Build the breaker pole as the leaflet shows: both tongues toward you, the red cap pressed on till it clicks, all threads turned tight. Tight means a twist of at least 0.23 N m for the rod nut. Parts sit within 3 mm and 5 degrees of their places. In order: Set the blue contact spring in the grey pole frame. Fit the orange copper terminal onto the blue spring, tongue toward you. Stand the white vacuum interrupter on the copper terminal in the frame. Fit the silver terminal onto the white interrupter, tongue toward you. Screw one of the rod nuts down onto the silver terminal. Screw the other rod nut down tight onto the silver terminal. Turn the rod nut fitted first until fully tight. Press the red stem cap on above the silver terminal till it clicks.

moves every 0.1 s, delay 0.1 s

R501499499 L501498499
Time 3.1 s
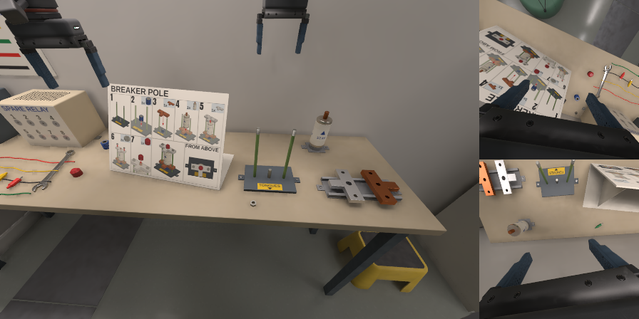C540 R530524408500600500400500492110e631488333 L401535365500600500400500492110e321500269

R506501496 L497501502501500500500
R515506492 L491506507502500500460
R527512487 L484514512503500500460
R539518482e532517485 L478523517505500501460
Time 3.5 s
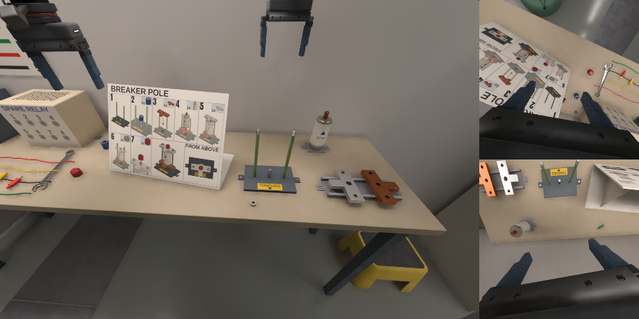C540 R536527405500600500400500492110e637491330 L397538368500600503400500492070e320503269

R547522478e538520479 L473532519507500501478
R550524475e541524475 L470537521510500501500
R551524475e540527474 L469540521511500501500
R550524476e538527473 L468540520512500502500
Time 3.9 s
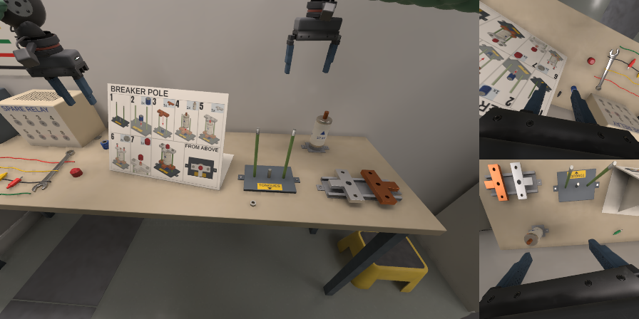C540 R556537395500600500400500492110e655500318 L384554378499599515400500492048e314513265

R551525476e536528471 L467540520512500502500
R551525476e535529468 L467538520513500501500
R552525475e534532466 L470540522513500501500
R550525475e531532466 L474541523512500501500
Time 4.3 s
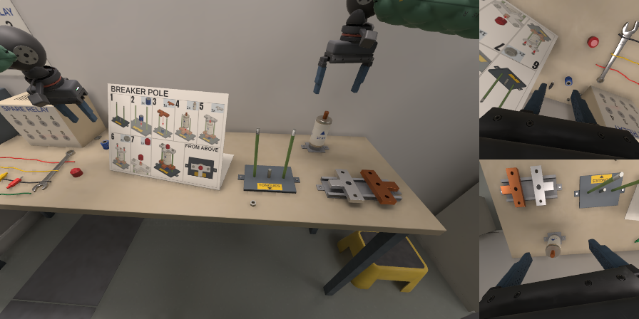C540 R578548385500600500400500492110e672513302 L370572388498594533400500492048e310525259

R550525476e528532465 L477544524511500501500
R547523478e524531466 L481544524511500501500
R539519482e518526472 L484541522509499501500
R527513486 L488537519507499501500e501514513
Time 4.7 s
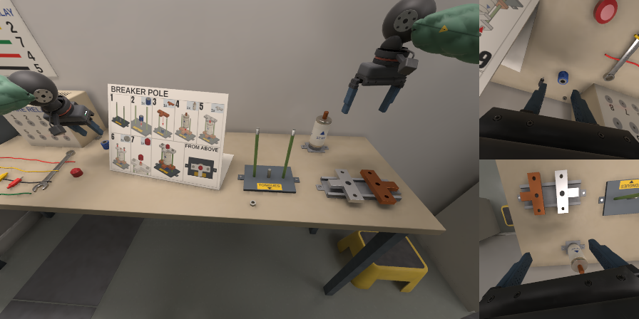C540 R598559376500600500400500492110e683527286 L361591398496589546400500491048e308532259

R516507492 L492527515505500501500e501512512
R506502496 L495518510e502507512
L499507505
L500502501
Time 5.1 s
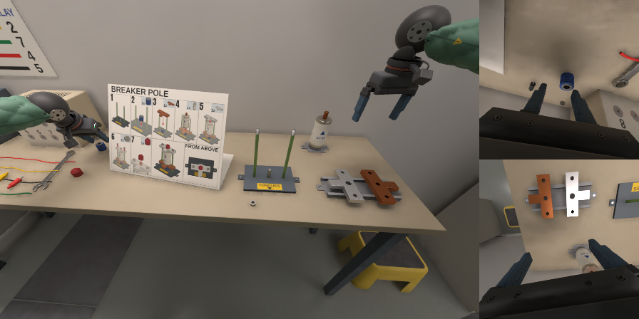C540 R602562374500600500400500492110e685531282 L359601403496587550400500491048e308536262

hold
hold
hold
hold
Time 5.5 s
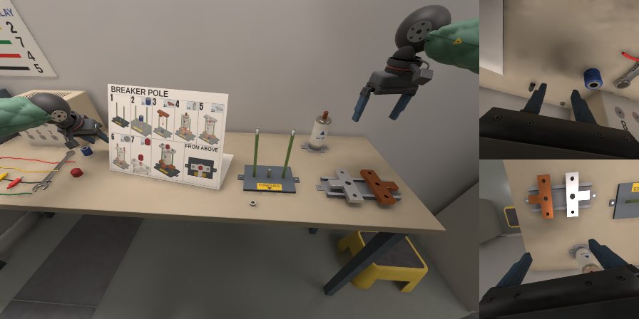C540 R602561374500600500400500492110e685530282 L359601403496587550400500491048e308536262

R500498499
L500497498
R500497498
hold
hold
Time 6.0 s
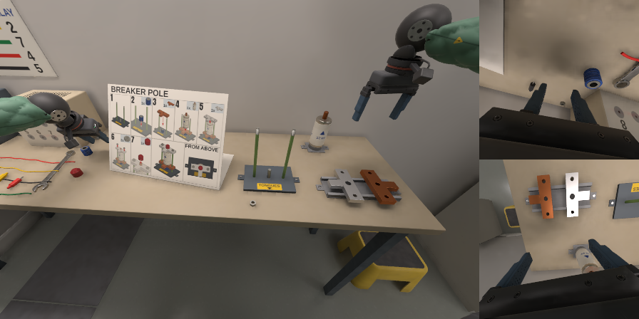C540 R602561373500600500400500492110e685530282 L359600403496587550400500491048e308536262

L500498499
L499493498
L499487498
R500499499 L501479499
L501475500
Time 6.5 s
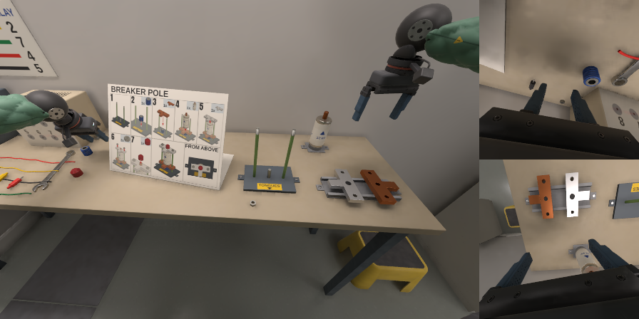C540 R602561373500600500400500492110e685530282 L358597403496587550400500491048e308535261

L494480497
L484491490
L474501481
L471510476
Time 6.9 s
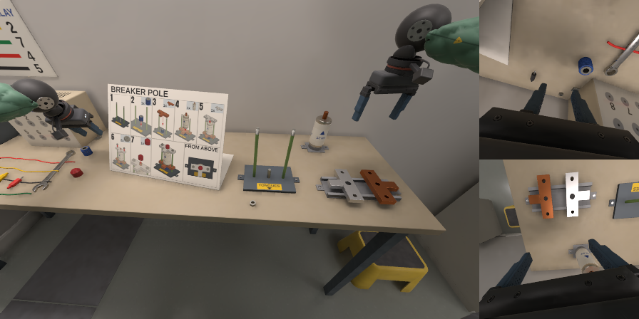C540 R602561373500600500400500492110e685530282 L354591400496587550400500491048e306537254

L477517478
L486520484e497507486
L494517493
L499511499
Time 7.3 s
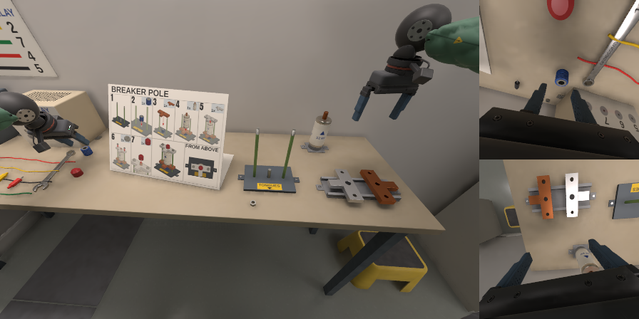C540 R602561374500600500400500492110e686530282 L345599393496586550400500491048e305542246

L501505501
hold
L500498499
hold
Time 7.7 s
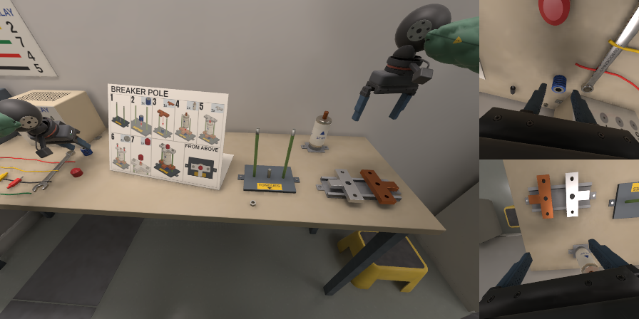C540 R602561374500600500400500492110e685530282 L345601393496587550400500491048e305542247

L500500500
L500507505
L500515509500500499500
L500517509
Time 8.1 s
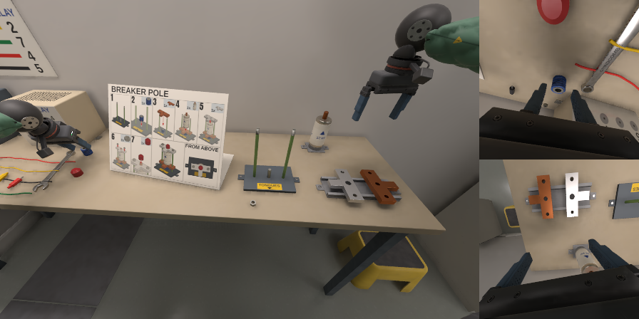C540 R602561374500600500400500492110e685530282 L345604395496587550400500491048e305542249

L499513508
L500506504
hold
L501498499
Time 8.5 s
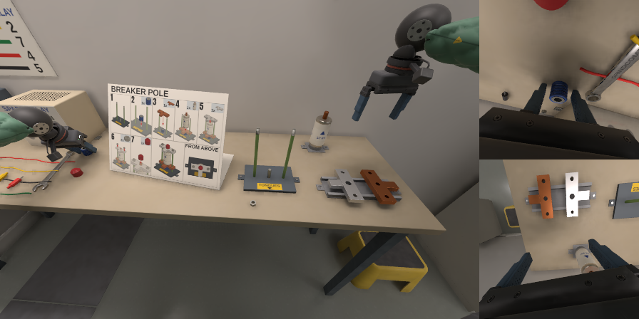C540 R602561373500600500400500492110e685530282 L345609398496587550400501491048e305542252

L500498499500500500460
L500499499500500500460
L500499499500500500460
L501498499500500500469
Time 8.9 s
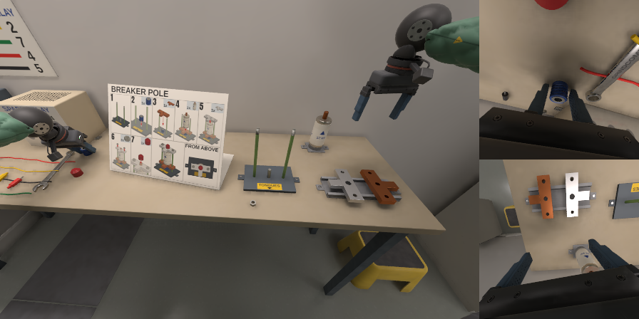C540 R602561374500600500400500492110e685530282 L345609398496587550400501491030e305542252

L501497499
L500490499
L500483499
L501480499
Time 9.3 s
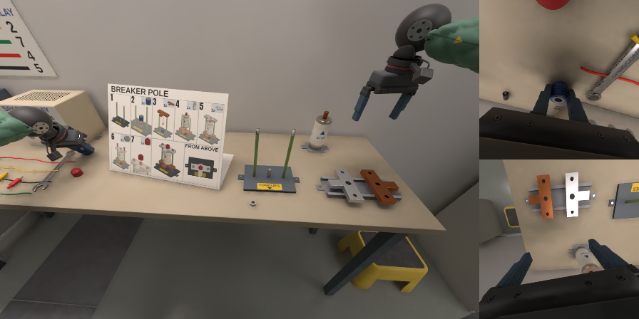C540 R602561373500600500400500492110e685530282 L345607397497587550400501491030e305542251

L501481499e502493506
L500487499
hold
hold
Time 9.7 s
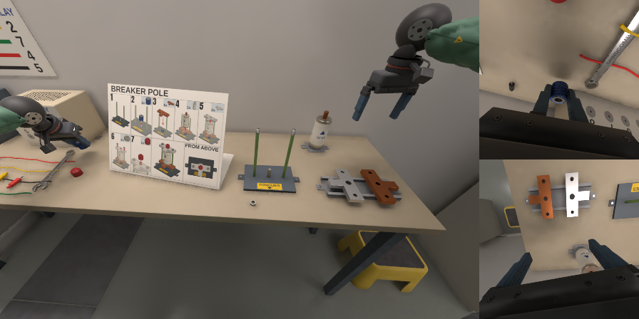C540 R602561374500600500400500492110e685530282 L344600397496587550400501491030e305540251

hold
L503489498
L507478496
L517469491
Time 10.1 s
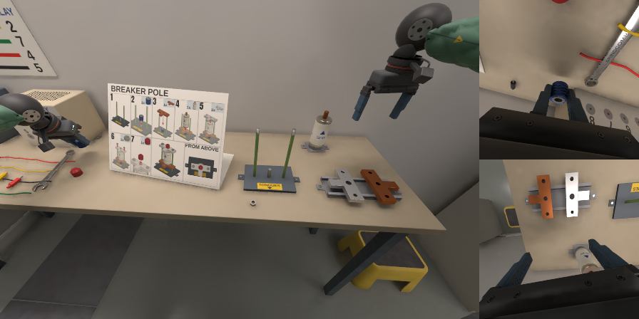C540 R602561373500600500400500492110e685530282 L346596397496587550400501491030e305540250

L527463486
L536461481e502488503
L541465480
L546466479
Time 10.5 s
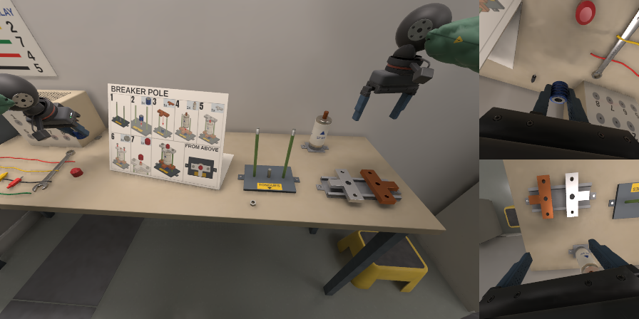C540 R602561374500600500400500492110e685530282 L360581390496587550400501491030e305537249

L548471479500501500500
L551473479
L552475479500501500500e506481517
L551479480499502500500e508479521
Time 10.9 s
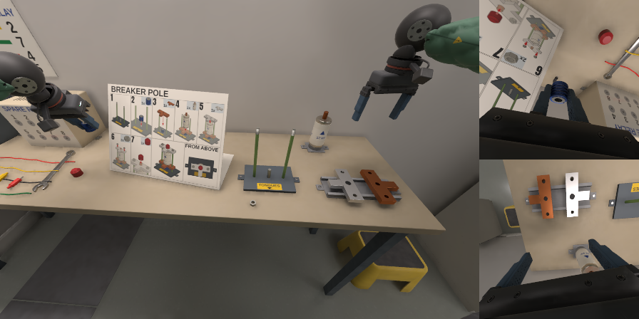C540 R602561374500600500400500492110e685530282 L381570381496586550400500492030e307531253

L554480481e509476524
L555484483e511475528
L557485484500502499500e514475532
L556490485e516475534
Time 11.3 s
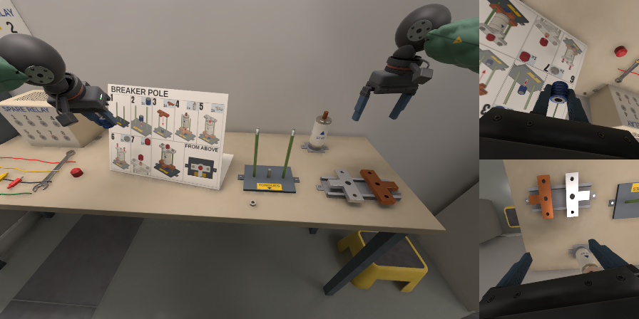C540 R602561374500600500400500492110e685530282 L405563373497587550400500494030e311521263

L558493486500502500500e520471539
L557495489500502500500e523471541
L557497490500502500500e527472543
L557500490500502500500e531473545
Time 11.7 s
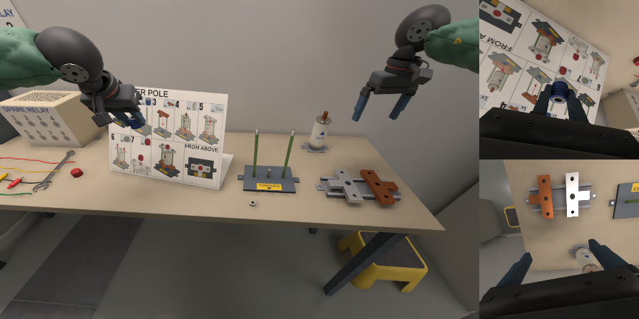C540 R602561374500600500400500492110e685530282 L430561368498587550400500497030e321508280

L558501491500502499500e535473547
L558503491500502499500e538475547
L557504490500503500500e541478547
L558504490e545479547
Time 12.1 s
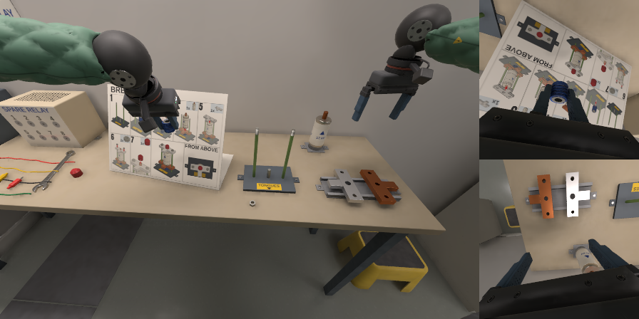C540 R602561373500600500400500492110e685530282 L456563364500587550400499500030e337496299

L556504490500502499500e548480544
L557505488500502499500e551483543
L557503487500502500500e554484542
L555503485500502500500e555486538
